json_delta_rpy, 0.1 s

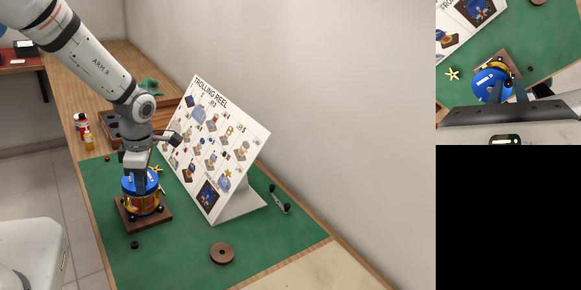R 351 231 933, 0 0 -100, -21 -98 0, 26. Base. Camera 365 -365 1450, 23 80 -55, 97 -23 7

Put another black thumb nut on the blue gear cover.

{"arm": {"position": {"x": -0.5, "y": -2.2, "z": 9.4}, "rotation": {"roll": 0.0, "pitch": 0.0, "yaw": 1.2}}}
